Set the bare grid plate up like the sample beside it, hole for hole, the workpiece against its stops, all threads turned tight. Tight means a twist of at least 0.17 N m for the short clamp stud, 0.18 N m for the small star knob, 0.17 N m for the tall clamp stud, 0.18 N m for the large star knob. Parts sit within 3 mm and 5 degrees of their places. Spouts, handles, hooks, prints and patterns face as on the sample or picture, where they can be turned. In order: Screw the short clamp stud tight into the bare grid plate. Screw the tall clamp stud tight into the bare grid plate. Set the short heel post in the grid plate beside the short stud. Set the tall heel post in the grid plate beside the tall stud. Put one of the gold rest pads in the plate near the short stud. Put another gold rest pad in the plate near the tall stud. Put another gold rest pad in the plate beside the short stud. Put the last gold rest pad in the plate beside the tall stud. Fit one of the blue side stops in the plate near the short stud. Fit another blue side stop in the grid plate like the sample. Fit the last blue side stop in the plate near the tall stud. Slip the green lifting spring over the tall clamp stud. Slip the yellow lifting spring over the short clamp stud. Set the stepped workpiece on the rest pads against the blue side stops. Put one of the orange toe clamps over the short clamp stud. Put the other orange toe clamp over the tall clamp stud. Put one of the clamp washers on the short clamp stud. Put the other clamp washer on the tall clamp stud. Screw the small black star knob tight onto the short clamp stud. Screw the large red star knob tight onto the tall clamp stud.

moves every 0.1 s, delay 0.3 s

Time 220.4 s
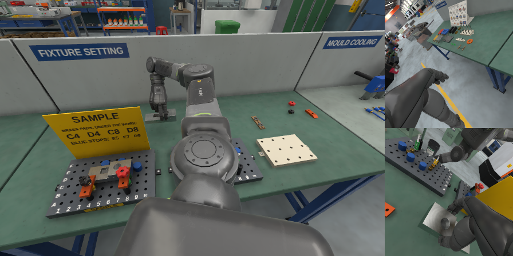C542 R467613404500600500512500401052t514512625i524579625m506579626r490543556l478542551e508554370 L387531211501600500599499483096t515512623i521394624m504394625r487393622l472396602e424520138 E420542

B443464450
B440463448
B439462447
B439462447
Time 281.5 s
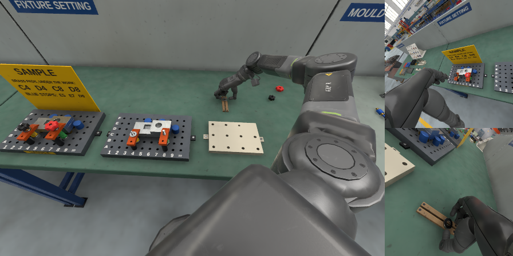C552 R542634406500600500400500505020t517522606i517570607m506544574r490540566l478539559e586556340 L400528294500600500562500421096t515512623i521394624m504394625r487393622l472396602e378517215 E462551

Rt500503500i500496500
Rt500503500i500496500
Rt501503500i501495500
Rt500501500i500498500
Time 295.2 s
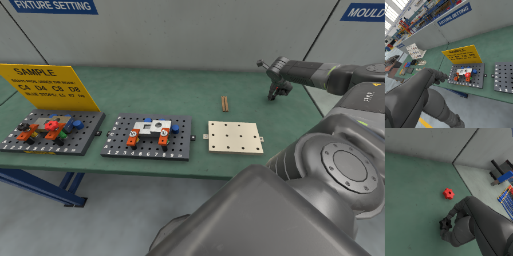C552 R604631409500600500585501553013t515526624i516565625m506544572r490540563l479539557e603553325 L400528294500600500562500421096t515512623i521394624m504394625r487393622l472396602e378517215 E462551

Rm500500497r500500497l500500498
hold
Rm500500497r500501497l500501498
R498494499
R498486499500499499500m500500497l500501499
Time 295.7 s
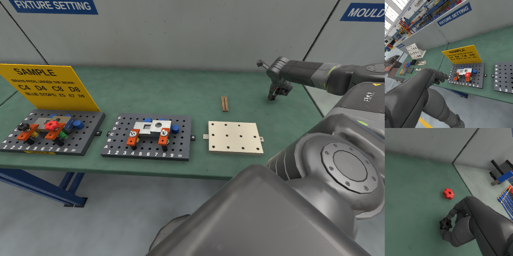C552 R604631409500600500585501553013t515526624i515565625m507544567r490540559l479539554e603553325 L400528294500600500562500421096t515512623i521394624m504394625r487393622l472396602e378517215 E462551

R491476496500495499500
R479471490500490500500m500501498r499501499l500501499
R466470484500485500500
R456473480500483500500
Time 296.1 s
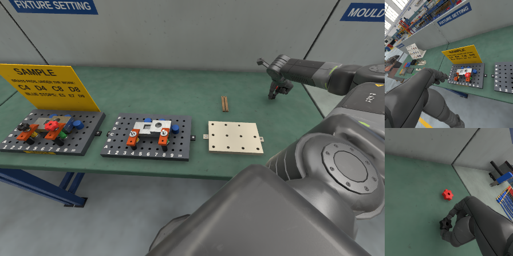C552 R604628409500600500584500554013t515526624i515565625m507544564r491541557l479540552e604553324 L400528294500600500562500421096t515512623i521394624m504394625r487393622l472396602e378517215 E462551

R451477478500482500500t502517495r500502499l500501499
R449481477500482500500e506505489
R448484477500481500500e504505493
R447486477500481501500e501504497
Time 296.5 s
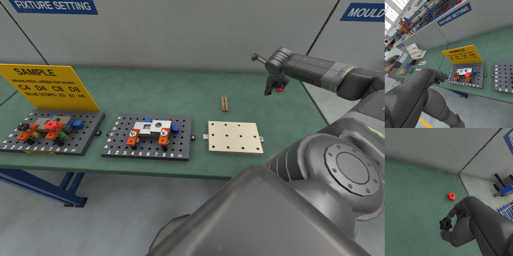C552 R593618404500600500574500568014t515526624i515565625m507545563r490541556l479541551e608554317 L400528294500600500562500421096t515512623i521394624m504394625r487393622l472396602e378517215 E462551

R447487477499482501500
R448488477499482500500
R447489477500481500500
R447490477500481500500
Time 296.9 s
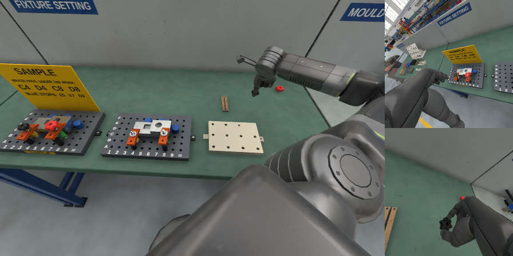C552 R570611395500600501552499585014t515526624i515565625m507545563r490543556l478542551e610555314 L400528294500600500562500421096t515512623i521394624m504394625r487393622l472396602e378517215 E462551

R447490476500482501500
R447491476499482500500
R447491476499482500500
R447492477500482500500
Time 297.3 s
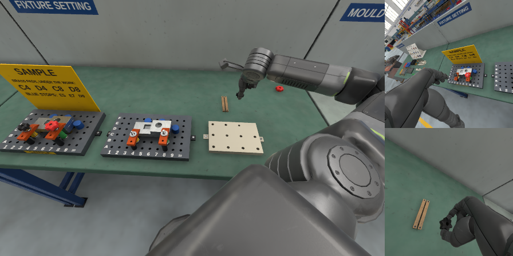C551 R550607386501600501529499596014t515526624i515565625m507545563r490543556l478542550e609554317 L400528294500600500562500421096t515512623i521394624m504394625r487393622l472396602e378517215 E462551

R446493476500482501500
R446493476500481501500
R446493476500481500500
R446494476500481500500e471488527 Le500500500
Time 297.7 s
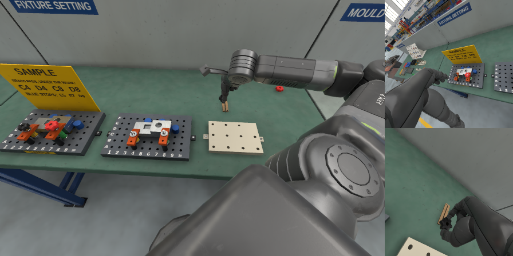C552 R529604377501600500505500600014t515526624i515565625m507545563r490543556l478542550e604552324 L400528294500600500562500421096t515512623i521394624m504394625r487393622l472396602e378517216 E462551

R446494476499482500500
R447494476500482500500
R447495476500482500500
R447496476500482501500
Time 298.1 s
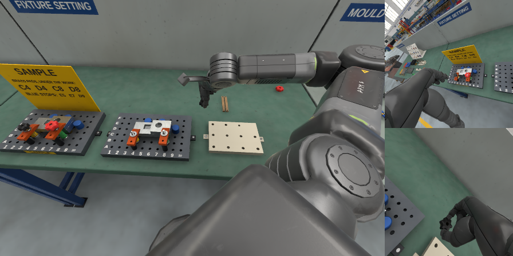C552 R508602367500600500480500598014t515526624i515565625m507545563r490543556l478542550e594548334 L400528294500600500562500421096t515512623i521394624m504394625r487393622l472396602e378517216 E462551

R447496476499482501500e459489521
R447497475500481500500e455487519
R447497476500481500500
R447499476500482500500
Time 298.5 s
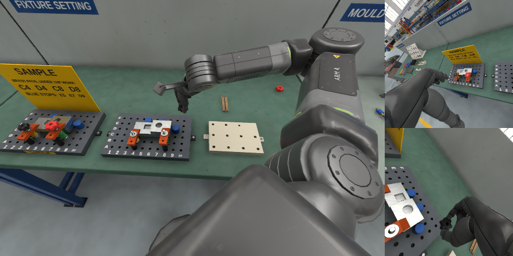C552 R490601359500600500459500591014t515526624i515565625m507545563r490543556l478542550e579544345 L400528294500600500562500421096t515512623i521394624m504394625r487393622l472396602e378517216 E462551

R448499476500482501500
R447502475500482501500e453496509
R450503477500482501500e453498505
R455506479500484501500e459499503
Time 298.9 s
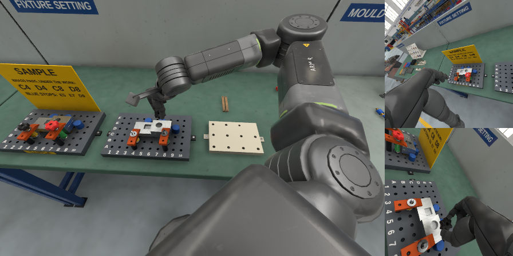C552 R470600350501600500438501578014t515526624i515565625m507545563r490543556l478542550e561540351 L400528294500600500562500421096t515512623i521394624m504394625r487393622l472396602e379517216 E462551

R466510483500487501500
R480511489500492501500
R492509495500495500500
R499505499
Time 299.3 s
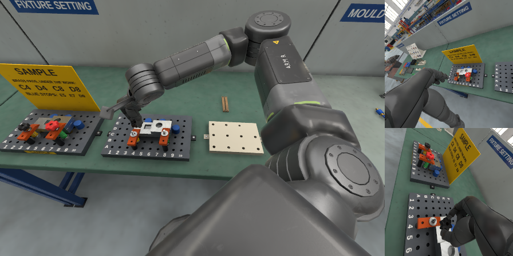C552 R448602341500600500420500559014t515526624i515565625m507545563r490543556l478542550e543539354 L400529294500600500562500421096t515512623i521394624m504394625r487393622l472396602e379517215 E462551

hold
hold
hold
R500499499
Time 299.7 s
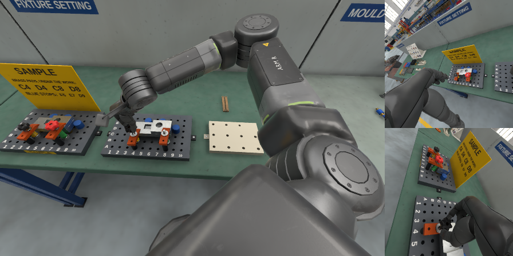C552 R444606339501600500416501554014t515526624i515565625m507545563r490543556l478542550e537541354 L400528294500600500562500421096t515512623i521394624m504394625r487393622l472396602e379517215 E462551

hold
R501500499
R502501500
R503503500
R502503499
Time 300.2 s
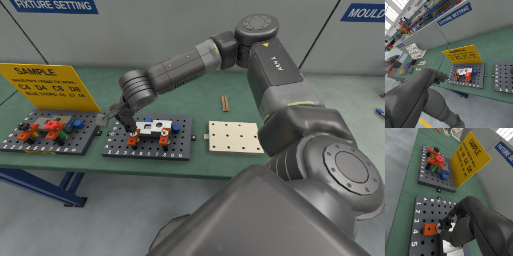C552 R444606339500600500416500554014t515526624i515565625m507545563r490543556l478542550e537541354 L400528294500600500562500421096t515512623i521394624m504394625r487393622l472396602e379517215 E462551

R501504499
R501504499
R501504499
R501504499
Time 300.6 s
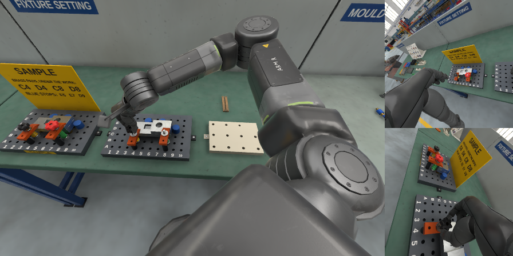C552 R445607339500600500416500554014t515526624i515565625m507545563r490543556l478542550e538542354 L400528294500600500562500421096t515512623i521394624m504394625r487393622l472396602e379517215 E462551

R501505499
R501505499
hold
R500501499
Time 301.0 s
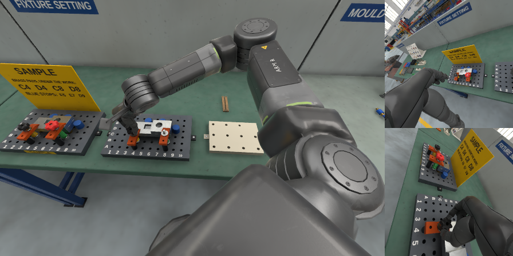C552 R445609339500600500416500554014t515526624i515565625m507545563r490543556l478542550e538543354 L400528294500600500562500421096t515512623i521394624m504394625r487393622l472396602e379517215 E462551

R500499499500500501500
hold
hold
Rt501513497i502487497
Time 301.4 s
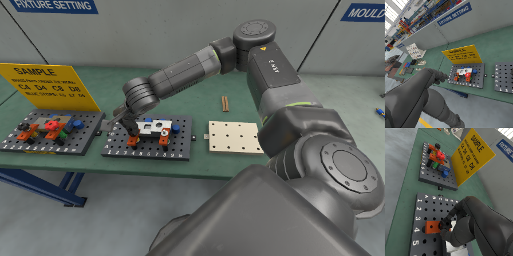C552 R445611339500600500416500554014t515527624i515565625m507545563r490543556l478542550e537544354 L400528294500600500562500421096t515512623i521394624m504394625r487393622l472396602e379517215 E462551

Rt500504499i500496499
Rt500499500i500501500
R500499497t500499500i500501500
R501498487t500498500i500502500
R503498481t500498500i500502500
R511498496t500496500i500504500m500500502r500499501l500499501
R518499518i501501499m500499506r500499502l501497503e523497500
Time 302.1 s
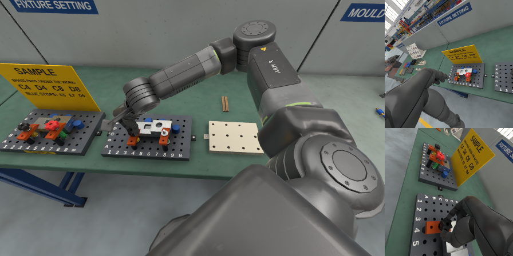C552 R445610339500600500416500554016t514525624i515567625m507545563r490543556l478542550e538544354 L400528294500600500562500421096t515512623i521394624m504394625r487393622l472396602e379517216 E462551

R509499529r500498506l500499504
R493499522t501499500i500495499m500500506r500499504l501498504
R478499498m500500506r500497504l500499505
R476499476r500498504
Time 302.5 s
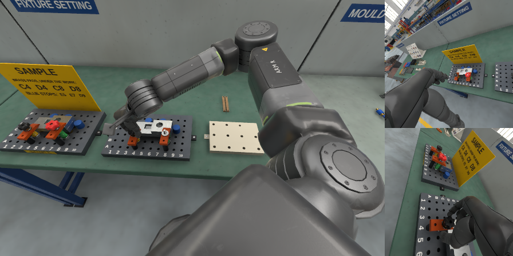C551 R448610338500600500416500554024t514522624i515578626m507545565r490542557l478541552e541544355 L400529294500600500562500421096t515512623i521394624m504394625r487393622l472396602e379517216 E462551

R492499469l500500504
R510499477t504505500l501500502e501497500
R524499502r500501501
R526499524m500500501r500501501
